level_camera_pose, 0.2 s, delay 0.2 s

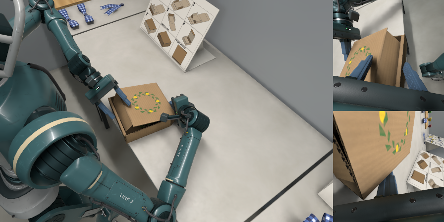R 27 725 577, -37 53 76, -23 -85 48, 0. L -166 685 521, 64 60 -48, -76 53 -37, 71. Base. Camera 1616, 1 80 60, 100 -1 0
R507681394463553576477415548000 L458671380564560452424553463071 B500500500

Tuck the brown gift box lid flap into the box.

R506681394463553576477415548000 L462671382565560452424553463070
